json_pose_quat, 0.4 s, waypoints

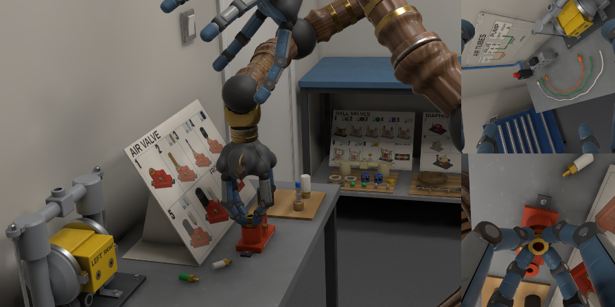R 621 193 80, -1 0 -100, 65 -76 -1, 22, tips 0 -20 178, 21 0 178, 0 21 178, -21 0 178. L 647 462 506, 74 28 -61, 2 -92 -40, 195, tips 0 110 179, 110 0 179, 0 -110 179, -110 0 179. Camera 549 1585 705, 7 -94 -32, -100 -5 -7
{"right": {"position": [0.621, 0.193, 0.080], "rotation": [0.002, -0.937, -0.349, 0.003], "gripper": 0.022, "thumb": [0.000, -0.020, 0.178], "index": [0.021, 0.000, 0.178], "middle": [0.000, 0.021, 0.178], "ring": [-0.021, 0.000, 0.178]}, "left": {"position": [0.647, 0.462, 0.506], "rotation": [0.191, -0.895, 0.075, -0.395], "gripper": 0.195, "thumb": [0.000, 0.110, 0.179], "index": [0.110, 0.000, 0.179], "middle": [0.000, -0.110, 0.179], "ring": [-0.110, 0.000, 0.179]}}

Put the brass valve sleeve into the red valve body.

{"right": {"position": [0.621, 0.192, 0.088], "thumb": [0.000, -0.022, 0.179], "index": [0.022, 0.000, 0.178], "middle": [0.000, 0.022, 0.178], "ring": [-0.022, 0.000, 0.178]}}
